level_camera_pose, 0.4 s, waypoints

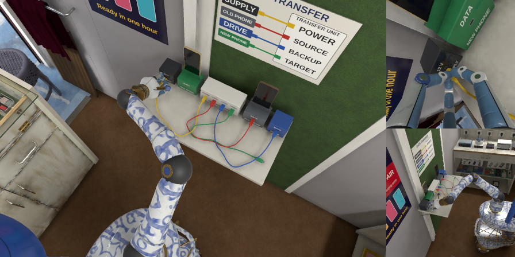R -121 1047 695, 42 58 70, -32 81 -48, 2, tips 0 -5 142, 11 2 145, -12 2 145. Base. Camera 1089, 1 91 41, 100 -1 0
R470762424542558570468581452002t500500500i500500500m500500500 B500500500

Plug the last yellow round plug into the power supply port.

R471762425542558570468581452000t500507496i480493488m521492487
